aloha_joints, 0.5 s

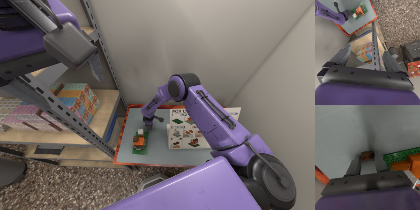R joints 105 -7 16 81 -22 -33 -16, 505 -105 20, 0 0 -100, -89 45 0, 41. L joints 160 27 79 98 87 135 -135, 328 79 620, 26 14 -96, -45 89 1, 94. Torso joints 827. Base. Camera 122 -26 757, 59 -21 -78, -34 -94 0
[2.799, 0.467, 1.372, 1.711, 1.524, 2.348, -2.354, 1.00, 1.838, -0.115, 0.284, 1.412, -0.390, -0.572, -0.285, 0.44, 0.827, 0.000, 0.000, 0.000]

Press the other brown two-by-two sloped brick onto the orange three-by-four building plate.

[2.798, 0.467, 1.372, 1.711, 1.524, 2.348, -2.354, 1.00, 1.837, -0.115, 0.283, 1.410, -0.390, -0.571, -0.286, 0.01, 0.827, 0.000, 0.000, 0.000]
